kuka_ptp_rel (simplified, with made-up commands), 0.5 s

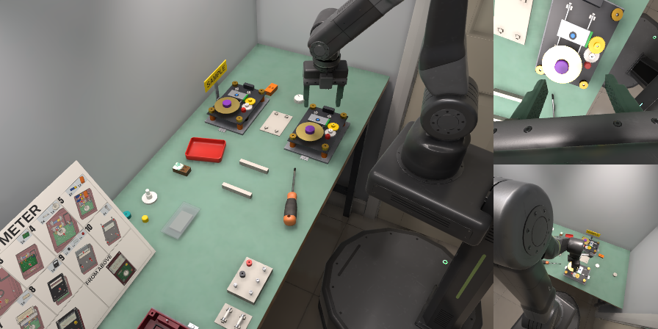R joints -18 21 118 0 40 72, 370 30 161, 0 0 -100, -81 -58 0, 75. Torso joints 492. Base. Camera -84 889 947, 45 -51 -73, -79 -61 -5

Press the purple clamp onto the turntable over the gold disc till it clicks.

PTP_REL {A1 0.09, A2 -0.18, A3 0.12, A4 0.00, A5 0.05, A6 -0.09}
GRIP(79.6)
